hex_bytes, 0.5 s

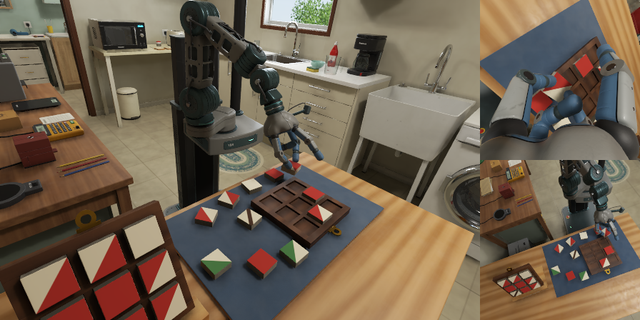R 190 401 697, 40 85 -33, -61 -2 -79, 27, tips 0 -22 156, 94 0 157, 0 24 160, 23 0 99. Base. Camera 494, 3 51 86, 100 -6 0

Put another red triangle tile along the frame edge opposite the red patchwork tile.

A58D5F9A26F579391DEC5800800800800800800800800800800800800800800800
